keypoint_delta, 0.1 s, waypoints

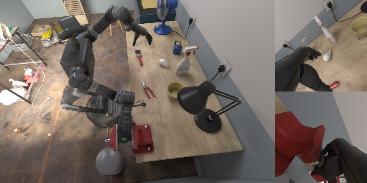R -109 743 189, -34 90 -28, 19 -23 -96, 15, tips 15 26 124, 15 67 125, 6 43 75, -10 40 66, -22 39 60. L 9 551 763, 0 100 0, -99 0 -10, 96, tips 15 12 123, 21 -106 124, 4 -106 125, -13 -107 122, -28 -104 102. Camera 1733, -3 84 54, 100 4 0

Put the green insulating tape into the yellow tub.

R500510500501499501501499501t500500500i500500500m499500499r500500500l500500500 L500500501500500499500500499
